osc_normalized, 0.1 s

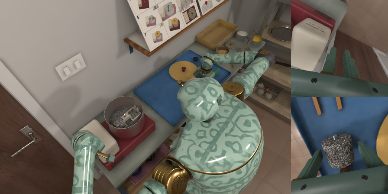R 330 -481 46, 0 0 -100, 99 -13 0, 76. L 388 364 287, 20 3 -98, -16 99 0, 16. Base. Camera -19 408 1078, 45 -42 -79, -76 -65 -8

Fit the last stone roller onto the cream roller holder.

[0.001, 0.000, -0.007, 0.000, 0.000, 0.000, -0.39, 0.000, 0.000, 0.000, 0.000, 0.000, 0.000, 0.71, 0.000, 0.000, 0.000]
